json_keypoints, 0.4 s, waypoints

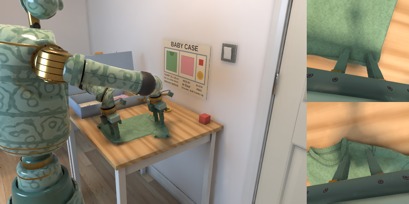R 592 -109 29, 18 0 -98, 0 -100 -1, 39. L 335 -106 29, 17 0 -98, -2 -100 0, 39. Base. Camera -121 -1056 592, 54 76 -36, 81 -58 0
{"right": {"points": [570.9, -109.5, 147.2, 592.5, -79.2, 29.3, 592.3, -138.7, 28.9]}, "left": {"points": [314.1, -105.9, 146.7, 334.6, -135.6, 28.6, 335.7, -76.6, 28.6]}, "base": [0.0, 0.0, 0.000]}

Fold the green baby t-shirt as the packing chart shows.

{"right": {"points": [571.3, -109.4, 133.8, 592.9, -79.1, 15.9, 592.7, -138.6, 15.6]}, "left": {"points": [314.0, -105.4, 135.2, 334.3, -135.0, 17.0, 335.5, -76.1, 17.1]}, "base": [-0.1, 0.0, 0.000]}
